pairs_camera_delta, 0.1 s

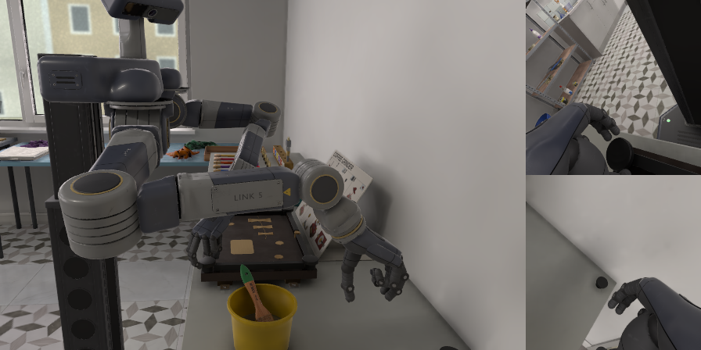R 184 203 689, -2 96 27, 98 -4 20, 53, tips 15 13 124, 23 81 125, 6 80 125, -10 40 66, -22 39 60. L -144 214 1019, -2 97 26, 67 -18 72, 47, tips 15 -15 124, 24 -77 125, 6 -77 125, -10 -42 59, -22 -41 54. Base. Camera 555, 2 -96 -26

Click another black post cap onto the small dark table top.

R: position x=+0 y=+0 z=+0 grip=+1 thumb thumb_x=+0 thumb_y=-1 thumb_z=+0 middle middle_x=+0 middle_y=+1 middle_z=+0 ring ring_x=+0 ring_y=+0 ring_z=+0 little little_x=+0 little_y=+0 little_z=+0 | L: position x=+1 y=-12 z=-4 rotation rx=+0.2 ry=+0.0 rz=-0.1 grip=-12 thumb thumb_x=+0 thumb_y=-8 thumb_z=+0 index index_x=+0 index_y=+8 index_z=+0 middle middle_x=+0 middle_y=+8 middle_z=+0 ring ring_x=+0 ring_y=+2 ring_z=+7 little little_x=+1 little_y=+2 little_z=+6 | base forward=+0 left=+0 turn_left=+0.0
